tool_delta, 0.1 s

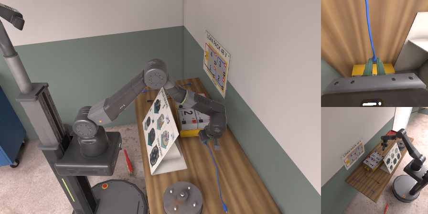R 186 934 894, -16 91 39, -97 -7 -23, 11. Base. Camera 1013, -4 61 79, 100 6 0

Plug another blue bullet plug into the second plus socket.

R475516492494518495489 B500500500
